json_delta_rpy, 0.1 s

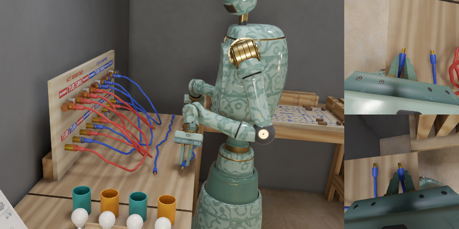R 251 -281 853, 12 -50 -86, -99 -14 -5, 15. L 248 373 850, 8 50 -86, 99 -15 1, 15. Base. Camera 215 1594 1460, 7 -95 -32, -99 -10 6

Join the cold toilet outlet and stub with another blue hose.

{"right": {"position": {"x": 18.1, "y": 3.8, "z": 11.4}, "rotation": {"roll": -0.3, "pitch": -0.8, "yaw": 4.1}, "grip": 0.00}, "left": {"position": {"x": 14.6, "y": -19.7, "z": 8.3}, "rotation": {"roll": -0.2, "pitch": -0.7, "yaw": -3.3}, "grip": 0.00}}
